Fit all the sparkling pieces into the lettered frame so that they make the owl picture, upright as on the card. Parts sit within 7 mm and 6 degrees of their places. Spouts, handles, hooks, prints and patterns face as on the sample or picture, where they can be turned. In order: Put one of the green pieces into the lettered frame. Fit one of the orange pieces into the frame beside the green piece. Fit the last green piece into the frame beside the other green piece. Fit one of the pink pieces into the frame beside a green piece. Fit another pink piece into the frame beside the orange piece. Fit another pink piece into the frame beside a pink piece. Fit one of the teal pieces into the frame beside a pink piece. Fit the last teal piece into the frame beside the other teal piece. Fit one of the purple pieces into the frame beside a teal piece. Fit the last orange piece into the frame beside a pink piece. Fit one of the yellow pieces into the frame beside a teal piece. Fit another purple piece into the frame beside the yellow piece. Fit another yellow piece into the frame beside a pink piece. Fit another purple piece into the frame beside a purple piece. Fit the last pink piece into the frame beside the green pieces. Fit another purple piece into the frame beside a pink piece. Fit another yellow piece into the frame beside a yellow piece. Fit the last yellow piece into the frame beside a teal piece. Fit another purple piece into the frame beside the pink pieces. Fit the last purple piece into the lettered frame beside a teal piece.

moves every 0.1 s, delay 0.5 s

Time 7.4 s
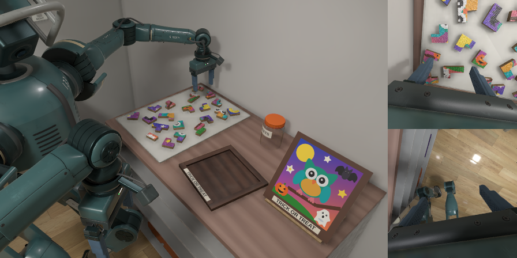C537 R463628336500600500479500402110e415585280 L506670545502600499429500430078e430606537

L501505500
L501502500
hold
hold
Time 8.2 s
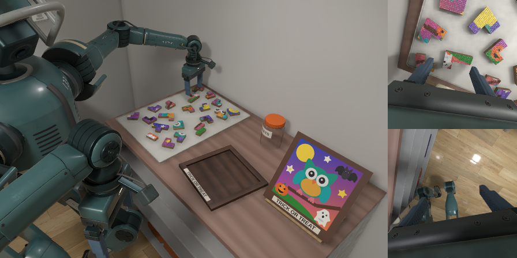C537 R463628336500600500479500402110e415585280 L499678552500600500440500420078e427607538

L500510500
L500505500
L500502499
hold
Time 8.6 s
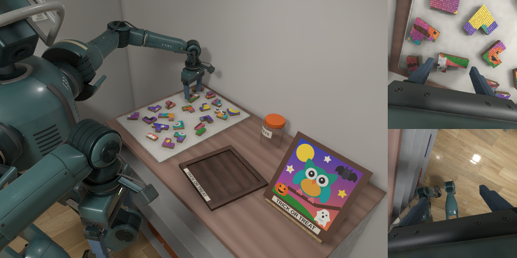C537 R463628336500600500479500402110e415585280 L498684548499600500440500420078e428607537

hold
L501500500500500500486
hold
hold
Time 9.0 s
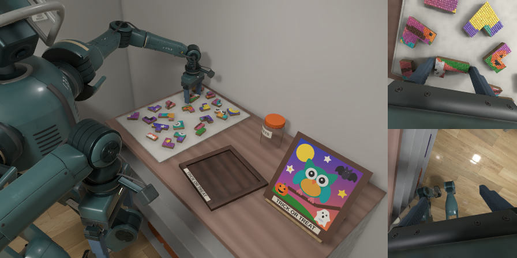C537 R463628336500600500479500402110e415585280 L498687548499600500440500420078e428607537

hold
hold
hold
L499491500
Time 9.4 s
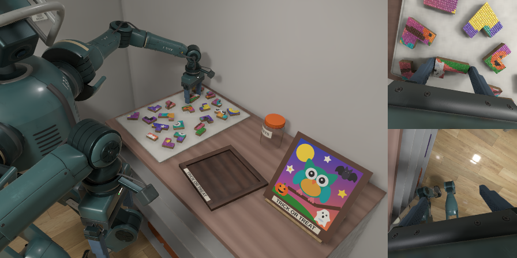C537 R463628336500600500479500402110e415585280 L498687548499600500440500420067e429607537

L500483499500501500500
L501484492500504500500
L501490483500507500500
L502494472500512500500
L503494462500517500500
L505495451500521501500
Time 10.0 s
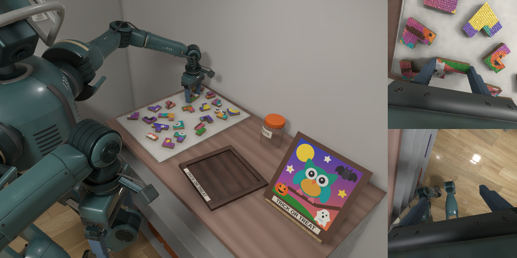C537 R463628336500600500479500402110e415585280 L498684548499600500440500420066e427607537

L505497445500523501500
L505498441500525500500
L506498437499527500500
L506498436499527500500
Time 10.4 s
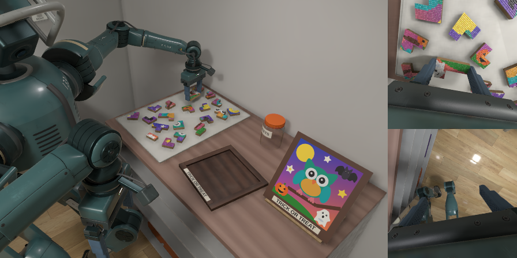C537 R463628336500600500479500402110e415585280 L499680538499600500429500430066e426607538

Re500500500 L505498437500527500500e532490488
L505498436500527500500e536487484
L506497436499527500500e541488478
L505499437499527500500
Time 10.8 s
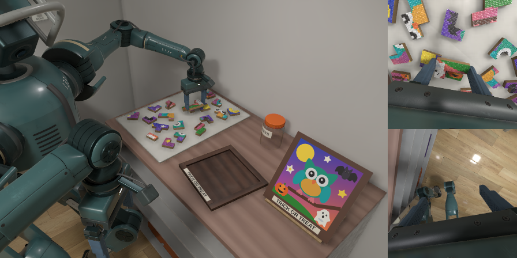C537 R463628336500600500479500402110e415585280 L501678514499600501408500460066e434606536

L506498437499527500500
L506498436500527500500
L506498435500527500500e541492459
L505498435499527500500e538492455
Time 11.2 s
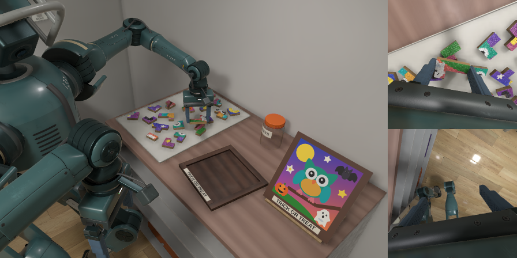C537 R463628336500600500479500402110e415585280 L504678485499600501400499501066e450601528

L506498438499527500500
L505499441500526500500
L505501445500523500500
L504502453499519500500
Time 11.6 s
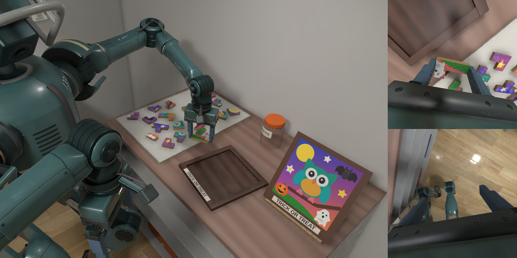C537 R463628336500600500479500402110e415586280 L506677457499600501409499541066e469598513

L503503464499515499500
L503504475499511499500
L502506484500507500500
L501507492500503500500
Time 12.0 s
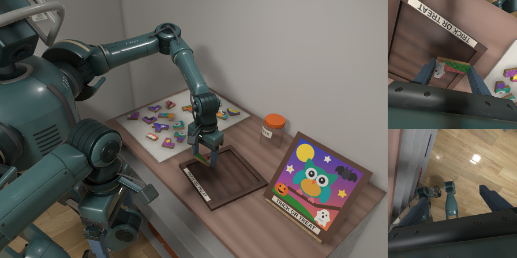C537 R463628336500600500479500402110e415585280 L509676430499600501433499574066e482597492

L500508498
hold
hold
L500500500
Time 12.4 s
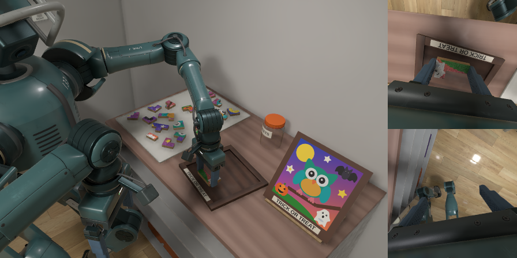C537 R463628336500600500479500402110e415585280 L510678416500600501450499586066e486600481

hold
L500501500
L502505499500501500500
L503509499
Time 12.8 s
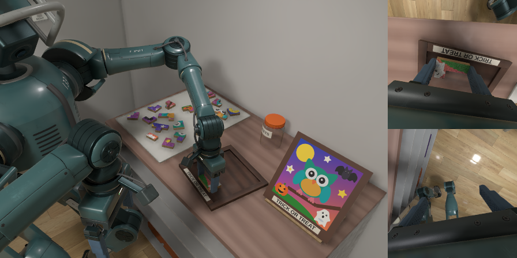C537 R463628336500600500479500402110e415585280 L510681415500600501451499587066e486601481

L502508499
L501505500
L501504500
L500505500
L500505500
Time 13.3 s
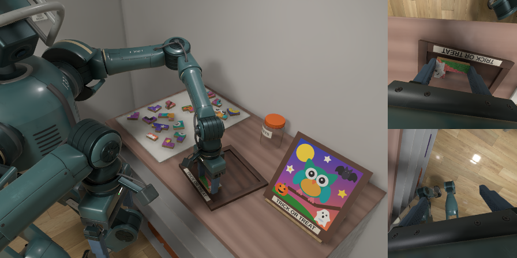C537 R463628336500600500479500402110e415585280 L511683414500600501452499588066e486602480

L499506500
L499505500
L500504499
hold
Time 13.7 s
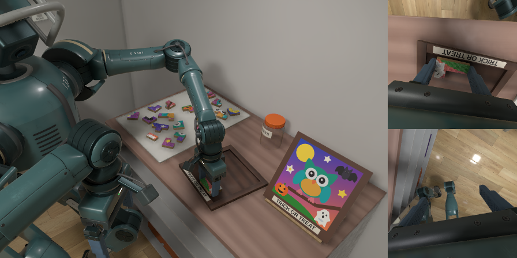C537 R463628336500600500479500402110e415585280 L511685414500600501452499588066e486603479

L500502500
hold
hold
L500502500500500500504
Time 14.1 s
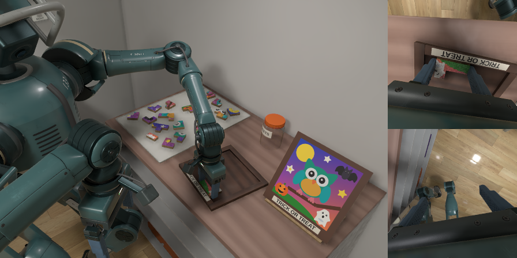C537 R463628336500600500479500402110e415585280 L511687414500600501452499588066e486604479

hold
hold
hold
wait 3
Re500500500 L500491500e500492501
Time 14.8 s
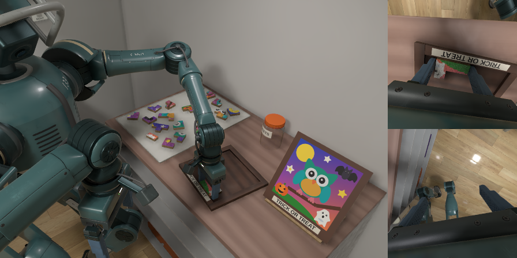C537 R463628336500600500479500402110e415585280 L511688414500600501452499588070e486605479

L499483501500500500484
L498484503500496500500
L496491505500491500500
L493494509500486500500
L491494513500481500500
L488495516501476499500
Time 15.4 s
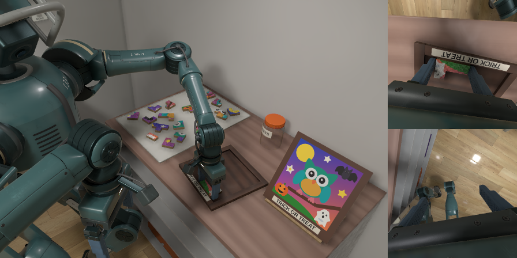C537 R463628336500600500479500402110e415585280 L511685414500600501452499588070e486602479

L487497518501473499500
L486498519501470500500
L484499521501468500500e492494518
L484499521501468500500e492494516
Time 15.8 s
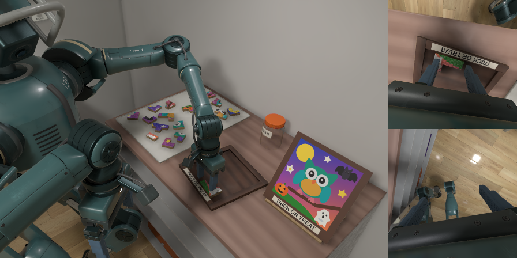C537 R463628336500600500479500402110e415585280 L509681417500600501438500578054e485599484

L484498521502468500500
L484499521502468500500
L485499521501468500500
L484499521501468500500
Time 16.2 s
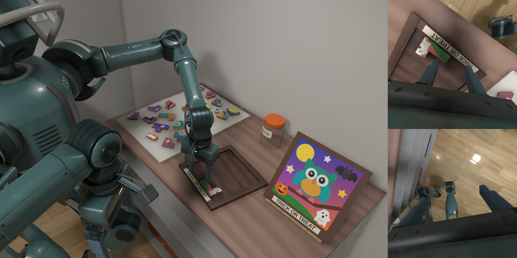C537 R463628336500600500479500402110e415586280 L503679425501600502411499545054e482597492

L484499520502468501500
L484499520502468501500
L484499521501468501500e486498518
L484499521501468501500
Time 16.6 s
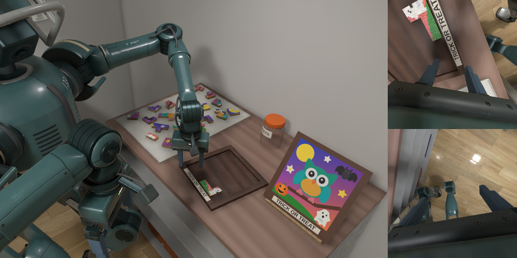C537 R463628336500600500479500402110e415585280 L495679435500600505400500498054e477596501

L483498520501468502500
L483499520501468502500
L484499520501468502500
L484499520501468502500
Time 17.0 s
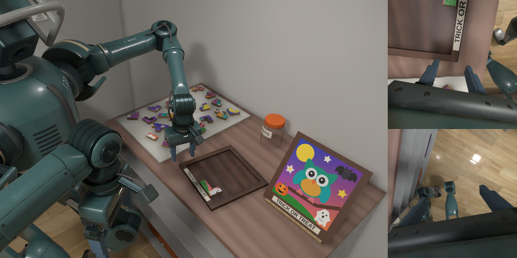C537 R463628336500600500479500402110e415585280 L488678444497600506413500451054e471596509

L484498520501468501500
L484498520501468501500
L484499519500468502500
L485499519500468502500
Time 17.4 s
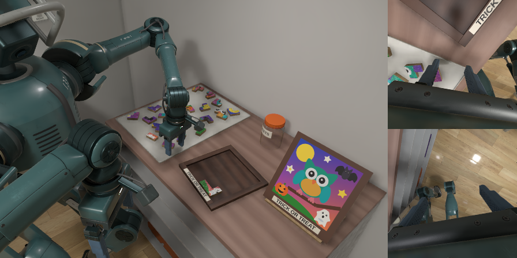C537 R463628336500600500479500402110e415585279 L481677453492600505446499416054e463598519

L484499519500469502500
L484499520500469502500
L485499519500469502500
L486500518499470502500
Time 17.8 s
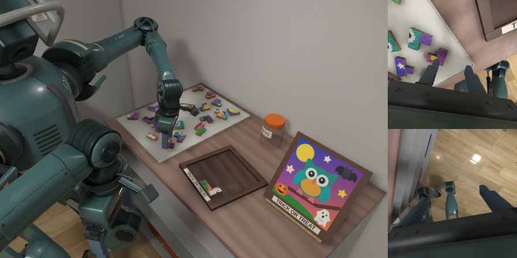C537 R463628336500600500479500402110e415585279 L474676461489599501493500400054e450601529

L487501517499472501500
L489502514500477501500e465513505
L491504511500482501500e473511503
L495505507499487501500e482507501
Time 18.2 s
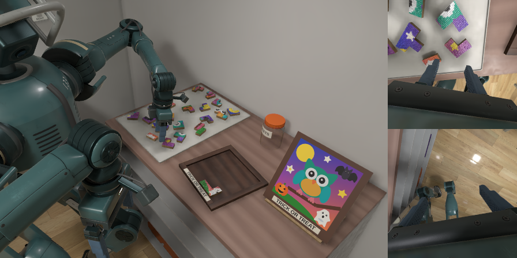C537 R463628336500600500479500402110e415585279 L467676470487599494541500409054e433606536

L496506505500492501500e489503501
L498507503e497500500
L500508501500499500500e501495501
L500505500e502497500
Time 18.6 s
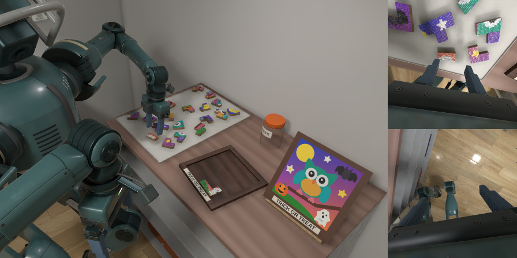C537 R463628336500600500479500402110e415586280 L461676477489599488573500432054e417611539

hold
L500500500
hold
L500501500
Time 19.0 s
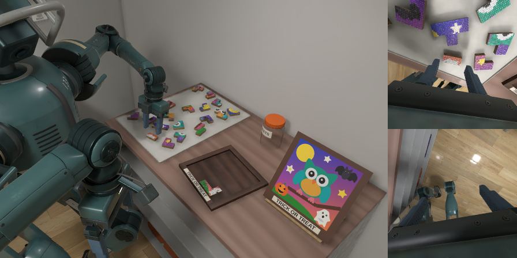C537 R463628336500600500479500402110e415585280 L460679479490599487580500440054e415611539

L500505500501500499500
L499510501501499499500
L499511501
L500510500e506495500
L501506500
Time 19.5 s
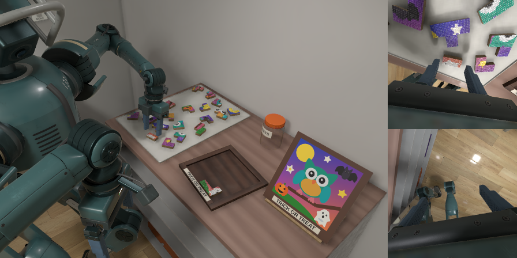C537 R463628336500600500479500402110e415585280 L460680479490599487580500440054e415611539

L500502500
hold
L500500500500500500487
hold
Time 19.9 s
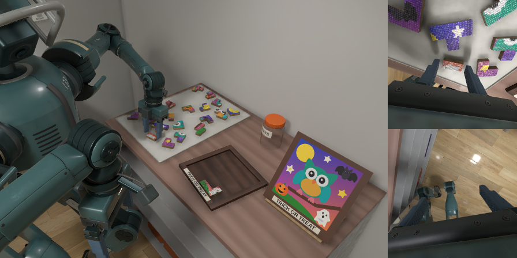C537 R463628336500600500479500402110e415585280 L460685479491599488580500441054e416610539

hold
hold
hold
L500499500500500500497
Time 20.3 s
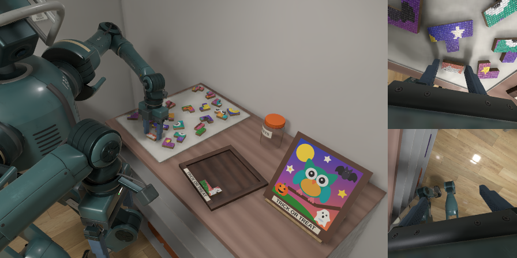C537 R463628336500600500479500402110e415585280 L460685479491599488580500441048e417609539

hold
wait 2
L500492500
L500484499
L503486494500504500500
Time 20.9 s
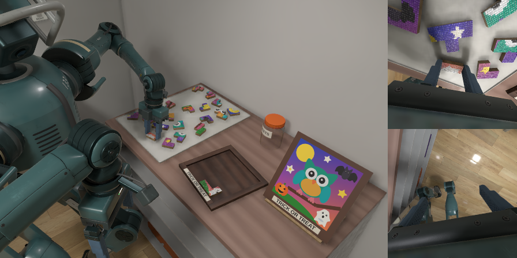C537 R463628336500600500479500402110e415585280 L460685479491599488580500441044e417609539

L508491489500508500500
L515493482500514500500
L519494475500519500500
L523496469500523500500
L526497466500526500500
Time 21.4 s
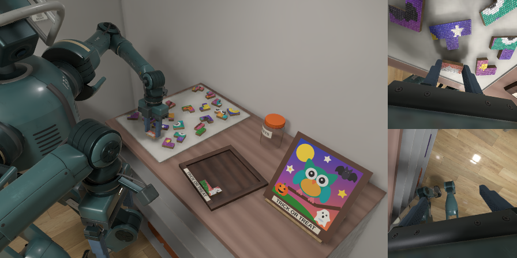C537 R463628336500600500479500402110e415585280 L460681478491599488580500440044e417609539

L529498463500529500500
L531499460500530500500
L531499459499530500500
L530499460499531500500e546491455
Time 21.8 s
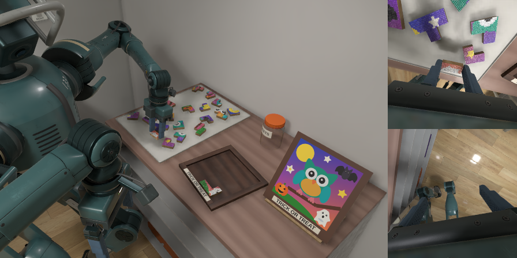C537 R463628336500600500479500402110e415585280 L467678469488599490563500423044e437605535

L531499460500531499500
L531498460500530499500
L531499460499530500500
L531500461499530500500
